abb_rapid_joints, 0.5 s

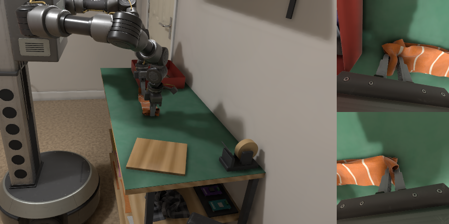R joints 96 36 -125 95 -49 9 -34, 534 -263 18, -1 19 -98, 5 -98 -19, 10. L joints 94 -2 -122 85 -50 5 1, 520 -16 16, 4 -15 -99, 4 -99 16, 22. Torso joints 676. Base. Camera 327 -1428 608, 21 87 -44, 98 -20 8
T_ROB_R: MoveAbsJ [96.2,35.7,-124.9,94.6,-49.3,9.1,-33.9], vmax, fine, tool0;
T_ROB_R: g_MoveTo 9.5;
T_ROB_L: MoveAbsJ [94.3,-1.6,-121.8,85.1,-49.5,4.7,1.0], vmax, fine, tool0;
T_ROB_L: g_MoveTo 21.9;
Set_torso [676.1];
Set_base [0.0,0.0,0.0];

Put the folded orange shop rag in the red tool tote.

T_ROB_R: MoveAbsJ [96.2,35.7,-124.9,94.4,-49.3,9.2,-34.0], vmax, fine, tool0;
T_ROB_R: g_MoveTo 7.4;
T_ROB_L: MoveAbsJ [93.5,-0.6,-121.3,85.5,-47.7,3.5,0.3], vmax, fine, tool0;
T_ROB_L: g_MoveTo 14.9;
